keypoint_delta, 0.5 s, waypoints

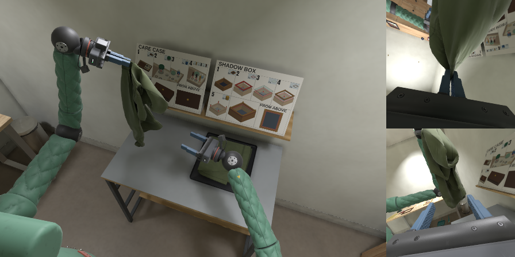R -15 853 644, -88 -8 46, 45 14 88, 77. L -242 534 764, 90 43 1, -1 0 100, 5. Base. Camera 2101, 0 77 64, 100 -1 0

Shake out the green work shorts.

R483547520522433497496447483 L499463499501500497501500506 B500500500
